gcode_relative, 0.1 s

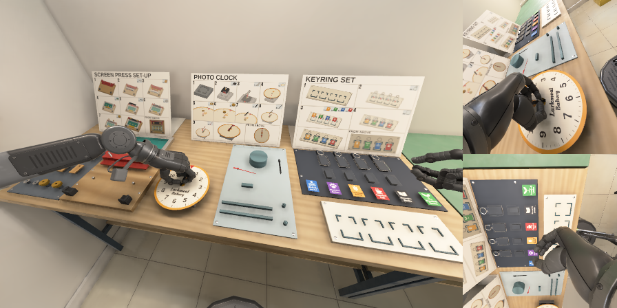R 496 -378 974, 56 67 -50, -32 -38 -87, 10, tips 15 35 124, 23 59 125, 6 59 125, -10 41 66, -22 39 60. L 451 239 844, 2 -4 -100, -35 94 -4, 1, tips 17 -34 105, 19 -55 107, 7 -45 62, -10 -43 56, -22 -41 51. Base. Head 10 32. Camera 171 15 1256, 73 15 -67, 17 -99 -3

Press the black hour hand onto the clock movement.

T1 G91 G1 X0.0 Y0.0 Z0.0 A0.0 B0.0 C0.0 S9.2
T2 G91 G1 X0.2 Y0.2 Z3.5 A0.0 B0.0 C0.0 S0.3
T2 M100 (thumb) 0.4 -1.7 -1.0
T2 M100 (index) 0.1 1.7 -0.9
